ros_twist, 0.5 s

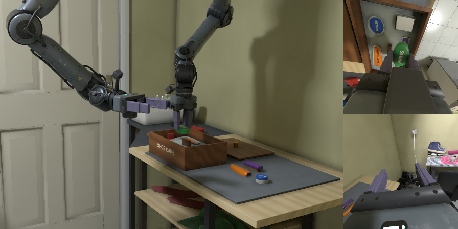R 211 -130 302, 91 42 0, 42 -91 0, 76. L -91 158 152, -2 0 -100, -1 -100 0, 41. Base. Camera 1313 -727 528, -84 50 -20, 51 86 2

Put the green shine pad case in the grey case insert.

right_twist: {linear: {x: 0.000, y: 0.000, z: 0.000}, angular: {x: 0.00, y: 0.00, z: 0.00}}
right_gripper: {position: 0.076}
left_twist: {linear: {x: -0.187, y: -0.021, z: -0.027}, angular: {x: 0.01, y: -0.05, z: 0.04}}
left_gripper: {position: 0.030}
cmd_vel: {linear: {x: 0.000, y: 0.000}, angular: {z: 0.000}}
